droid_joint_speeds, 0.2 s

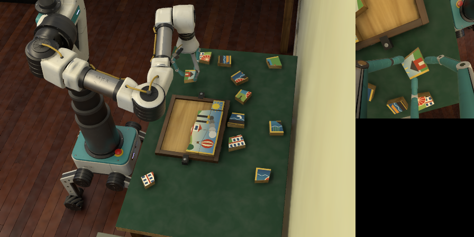R joints 83 18 -83 117 82 -97 -31, 465 69 66, 0 0 -100, -62 78 1, 51, tips 0 -33 199, 25 16 199, -29 16 200. Torso joints 298. Base. Camera 777 -1129 1354, -20 59 -78, 98 19 -10

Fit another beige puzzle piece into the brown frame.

[0.02, 0.45, 0.04, -0.09, 0.03, 0.07, -0.24, 0.79, 0.000, 0.000, 0.000, 0.000, 0.000, 0.000, 0.000, 0.000, 0.000, 0.002, 0.000, 0.000, 0.00]
